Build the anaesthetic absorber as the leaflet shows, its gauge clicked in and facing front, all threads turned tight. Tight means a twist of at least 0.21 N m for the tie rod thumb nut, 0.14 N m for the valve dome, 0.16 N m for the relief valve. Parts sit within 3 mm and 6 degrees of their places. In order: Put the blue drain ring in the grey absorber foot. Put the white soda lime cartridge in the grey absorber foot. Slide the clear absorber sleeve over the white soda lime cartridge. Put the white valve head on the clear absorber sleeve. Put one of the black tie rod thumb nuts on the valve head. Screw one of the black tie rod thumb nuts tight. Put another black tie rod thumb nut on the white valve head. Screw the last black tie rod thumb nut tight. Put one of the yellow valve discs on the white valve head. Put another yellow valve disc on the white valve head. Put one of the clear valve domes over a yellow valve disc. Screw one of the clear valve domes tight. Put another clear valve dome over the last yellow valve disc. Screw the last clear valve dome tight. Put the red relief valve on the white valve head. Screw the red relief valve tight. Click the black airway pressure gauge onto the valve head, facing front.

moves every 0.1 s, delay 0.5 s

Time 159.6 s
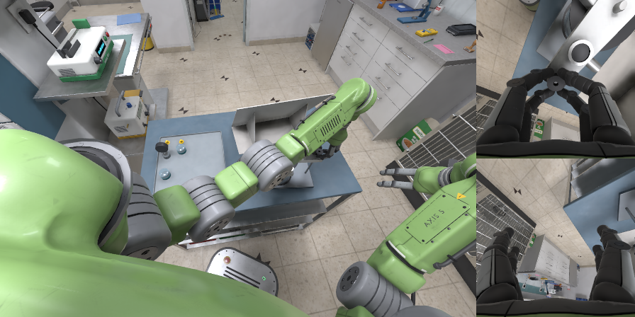C557 R625619303530590532410515542126t518426647i518574647m482574647r482426647e564611240 L577641349500600500447500585004t519510645i518490646m482491646r482510646e515591304 E523557

L498500500501556500500e500496500
L499500500501556500500
L499500500500555500500e501499501
L498500500500555500500e501502501
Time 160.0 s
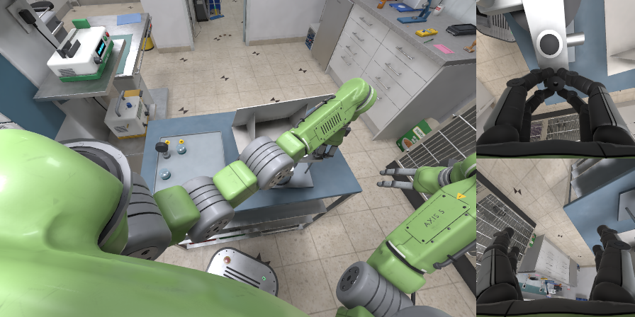C557 R625619303530590532410515542126t518426647i518574647m482574647r482426647e564611240 L577641349500600500524500597004t519509645i518490646m482491646r482510646e514588304 E523557

L498500500500556500500e501502501
L499500500500556500500e501500501
L499500500500556500500e501499501
Re500499501 L499500500500556500500e501502501
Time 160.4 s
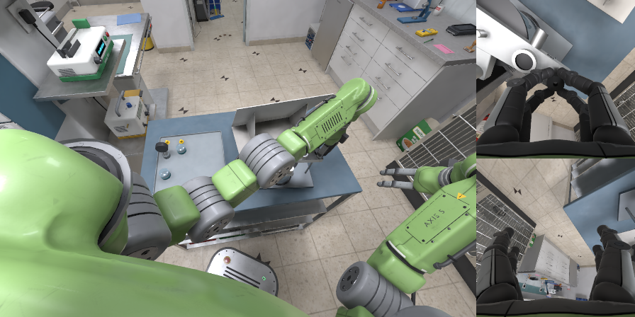C557 R625619303530590532410515542126t518426647i518574647m482574647r482426647e564611240 L577640349500600500587500550004t519509646i518490646m482491646r482510646e514585304 E523557

L499500500500556500500
L499500500500556500500
L499500500500552500500i500504498m500502499r500497499
L499499500500534500500t500499500i500501500m500501500r500499500
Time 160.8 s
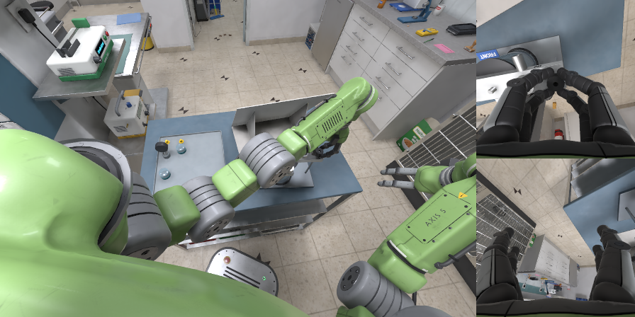C557 R625619303530590532410515542126t518426647i518574647m482574647r482426647e564611240 L577640349500600500596500472004t519509646i518490646m482491646r482510646e514585304 E523557

Lt500501500i500499500m500499500r500501500
L499499499500503500500i500499500m500498500
L498499499500498500500t500502500i500498500m500497500r500501500
L498499499500480499500t500503500i500497500m500497500r500502500
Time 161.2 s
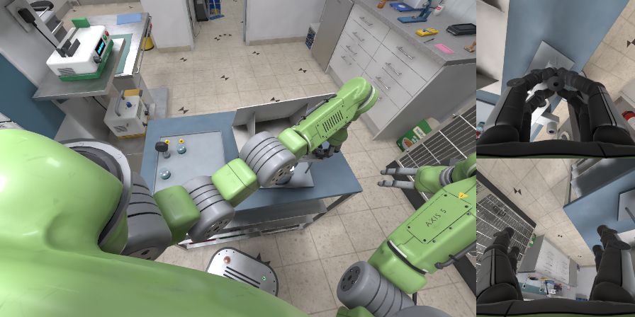C557 R625619303530590532410515542126t518426647i518574647m482574647r482426647e564610240 L577640349500600501547501412004t519509646i518490646m482492646r482510646e514584304 E523557

L498499499500459499500t500506500i500494500m500494500r500505500
L498499499500449500500t499506500m500494500r500506500
L499499499500447500500r500504500
L499499499500446500500m500497501
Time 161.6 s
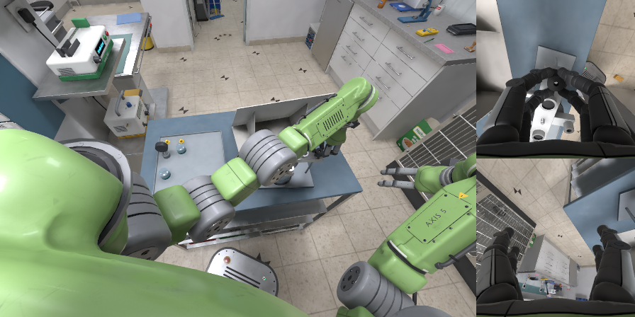C557 R625619303530590532410515542126t518426647i518574647m482574647r482426647e564610240 L577640349500600501527501404006t519510646i518489647m482490646r482512646e514582303 E523557

L498499499500446500500t500500501
L498499499500447499500
L498500500500447500500
L499500500500446500500
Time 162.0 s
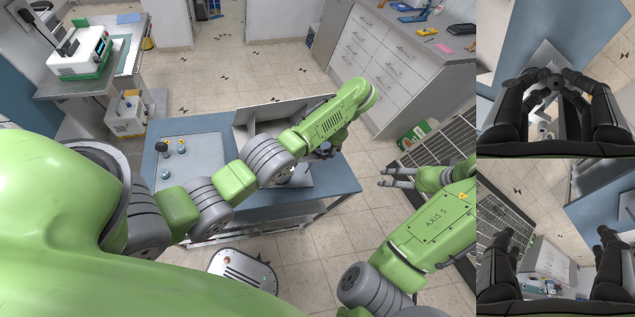C557 R625618303530590532410515542126t518426647i518574647m482574647r482426647e564610240 L576640349500600500575500434018t519517646i518483647m482484646r482517647e514585303 E523557

L499499499500446500500
L498499499500446500500
L498499499500447500500
L498499499501447500500
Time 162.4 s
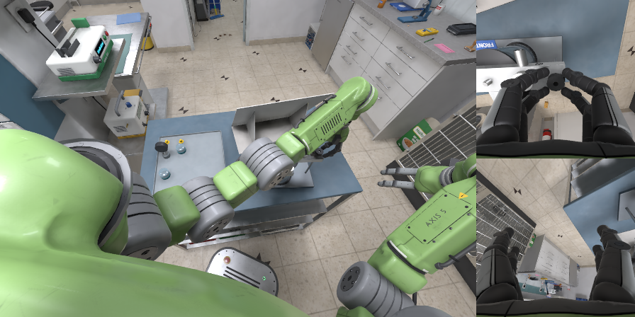C557 R625619303530590532410515542126t518426647i518574647m482574647r482426647e564610240 L576640349500600500600500505019t518517647i518482647m482482647r482518647e514589304 E523557

L499499499500447500500
L499499499500447500500
L498499500500447500500
L498500499500447500500
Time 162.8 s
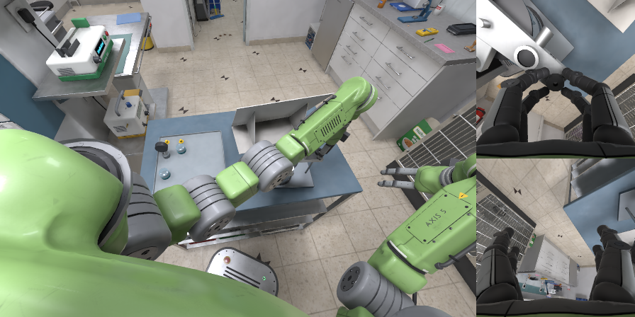C557 R625619303530590532410515542126t518426647i518574647m482574647r482426647e564610240 L576640349500600500567500574019t518517647i518482647m482482647r482518647e515592304 E523557

L498499500500446500500
L498499499500446500500
L498499499500446500500
L499499499500447500500
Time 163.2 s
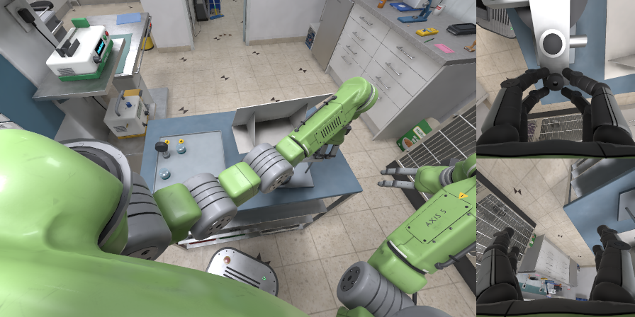C557 R625619303530590532410515542126t518426647i518574647m482574647r482426647e564610240 L577640349500600500496500600019t518517647i518482647m482482647r482518647e516595305 E523557

L499499499500447500500
L498499499501447500500
L498499499501446500500
L498499499500446499500
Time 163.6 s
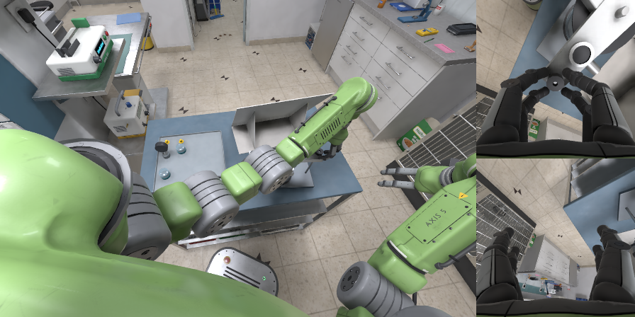C557 R625619303530590532410515542126t518426647i518574647m482574647r482426647e564610240 L576640349500600500427500569019t518517647i518482647m482482647r482518647e516598305 E523557

L498499500500447499500
L498500499500447500500
L498499499500447500500
L498498499500446500500
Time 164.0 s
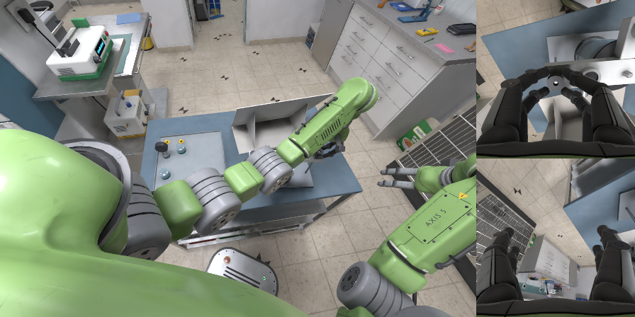C557 R625619303530590532410515542126t518426647i518574647m482574647r482426647e564610240 L576640349499600500400499498019t518517647i518482647m482482647r482518647e517600305 E523557

L498499499500449500500t500496500i500503500m500503500r500497500
L498499499500465499500t500494500i500505500m500505500r500495500
L498499499501483499500t500494500i500505500m500505500r500495500
L498499499500494500500i500505500m500505500r500495500
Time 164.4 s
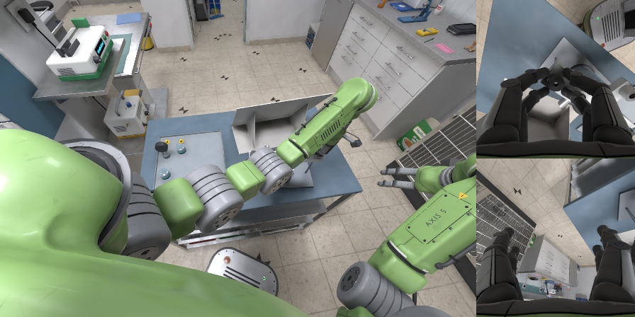C557 R625619303530590532410515542126t518426647i518574647m482574647r482426647e564610240 L577640349500600500430500429019t518517647i518482647m482482647r482518647e517601305 E523557

Lt500495498i500505498m500506498r500495498
Li500505498m500506498r500495498
Lt500495498i500504498r500495498
L498499499501504500500t500497499m500505498
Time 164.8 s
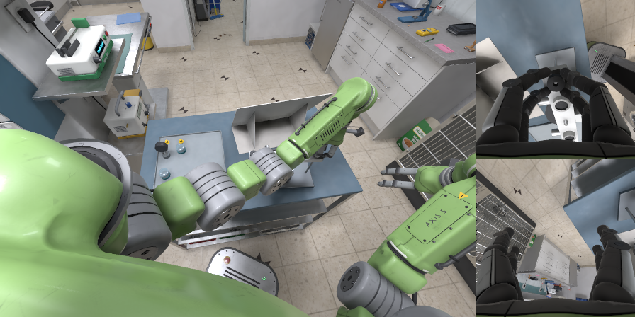C557 R625619303530590532410515542126t518426647i518574647m482574647r482426647e564610240 L576640349500600500483500402012t518513647i518485647m482485647r482515647e517602306 E523557

L498498499501523500500
L498498499500544500500
L498498499500554500500
L498498500500556500500
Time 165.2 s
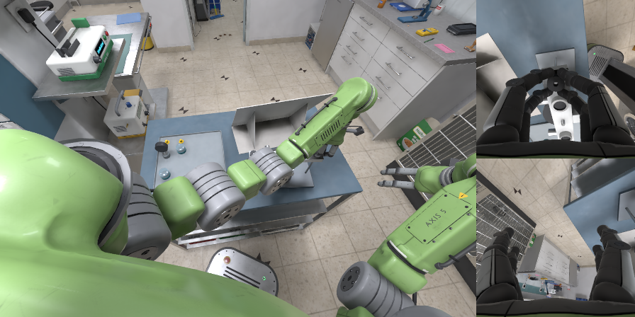C557 R625619303530590532410515542126t518426647i518574647m482574647r482426647e564610240 L577640349500600500486500401003t519509646i518491645m482489646r482510646e517602306 E523557

L498499499500556500500
L498498499500557500500t499498499i500503499m500504498
L498498499500557500500
L498498500500557500500
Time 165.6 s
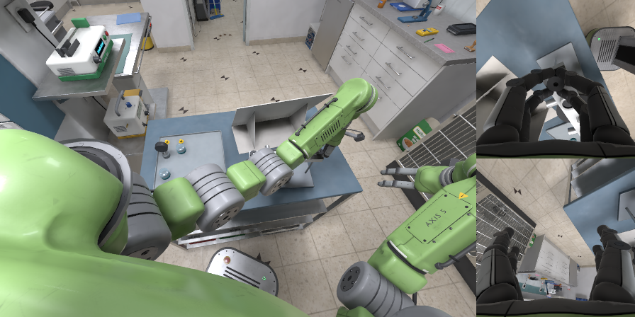C557 R625619303530590532410515542126t518426647i518574647m482574647r482426647e564610240 L576640349500600500446500416001t519508646i518491645m482490646r482510646e517602305 E523557

L498498500500557500500
L498498500500556500500
L498498500500556500500
L498498500500556500500
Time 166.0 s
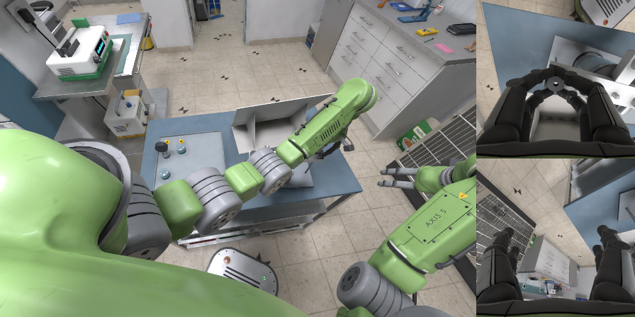C557 R625619303530590532410515542126t518426647i518574647m482574647r482426647e564610240 L576640349500600500402500481001t519508646i518491645m482490646r482510646e517601305 E523557

L498498500500557500500
L498498500500557500500
L498498499500557500500
L498498499500556500500
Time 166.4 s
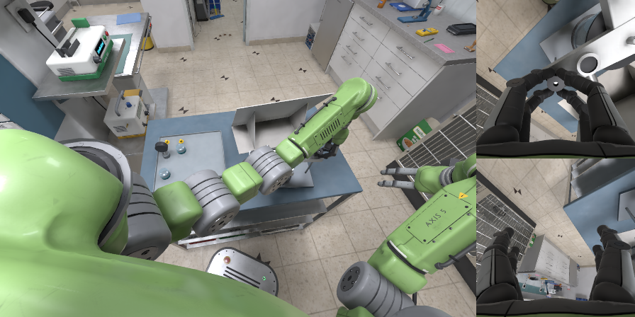C557 R625618303530590532410515542126t518426647i518574647m482574647r482426647e564610240 L576640349500600500419500559001t519508646i518491645m482490645r482509645e516599305 E523557

L499498499501556500500
Re501499501 L498498499500556500500e500496500
L498498499500557500500
L499498500500557500500
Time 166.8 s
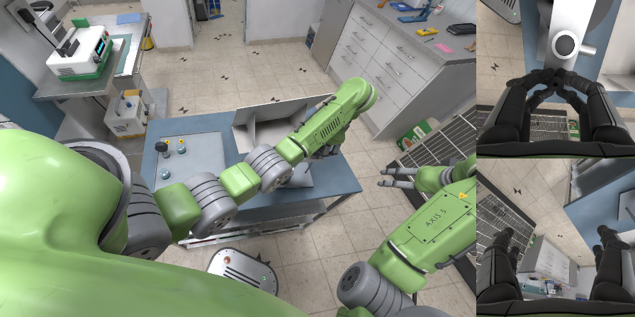C557 R625619303530590532410515542126t518426647i518574647m482574647r482426647e564610240 L576640349500600500488500599001t519508646i518491645m482490645r482509645e516597305 E523557

L498498500500557500500
L498498499500556499500
L498498500500556499500
L498498500500557500500
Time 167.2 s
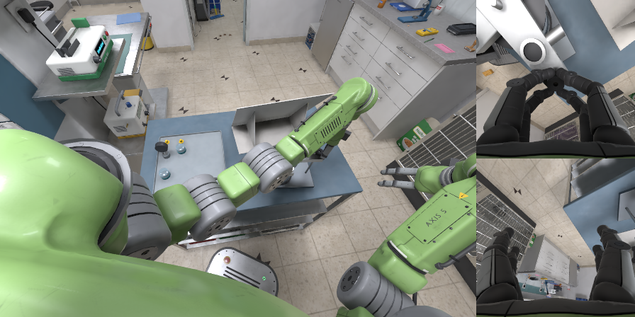C557 R625618303530590532410515542126t518426647i518574647m482574647r482426647e564610240 L576640349500600500564500577001t519508646i518491645m482490645r482509646e515595304 E523557

L498498499500557500500
L499498499500556500500
L499498499500556500500
L498498499500553500500m500504499r500497499
